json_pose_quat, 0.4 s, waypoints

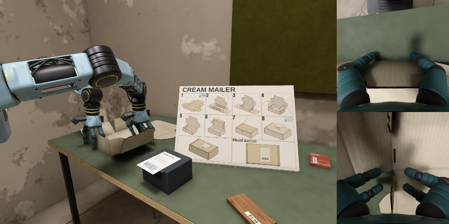R 561 -125 35, -1 0 -100, -1 100 0, 40, tips 19 -28 113, 19 28 113, -19 28 112, -19 -28 112. L 402 34 18, -12 0 -99, -1 100 0, 70, tips 19 44 130, 19 -43 129, -19 -42 130, -19 43 130. Base. Camera 90 -826 374, 66 71 -26, 73 -69 -4
{"right": {"position": [0.561, -0.125, 0.035], "rotation": [0.003, 0.003, -1.000, -0.001], "gripper": 0.040, "thumb": [0.019, -0.028, 0.113], "index": [0.019, 0.028, 0.113], "middle": [-0.019, 0.028, 0.112], "ring": [-0.019, -0.028, 0.112]}, "left": {"position": [0.402, 0.034, 0.018], "rotation": [0.061, 0.004, -0.998, 0.000], "gripper": 0.070, "thumb": [0.019, 0.044, 0.130], "index": [0.019, -0.043, 0.129], "middle": [-0.019, -0.042, 0.130], "ring": [-0.019, 0.043, 0.130]}, "base": [0.000, 0.000, 0.000]}

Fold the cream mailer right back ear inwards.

{"right": {"position": [0.601, -0.124, 0.038], "rotation": [-0.001, 0.003, -1.000, -0.001], "thumb": [0.019, -0.029, 0.112]}, "left": {"position": [0.402, 0.035, 0.006], "rotation": [0.077, 0.004, -0.997, 0.001], "gripper": 0.071, "thumb": [0.019, 0.044, 0.129], "middle": [-0.019, -0.048, 0.130], "ring": [-0.019, 0.040, 0.131]}}
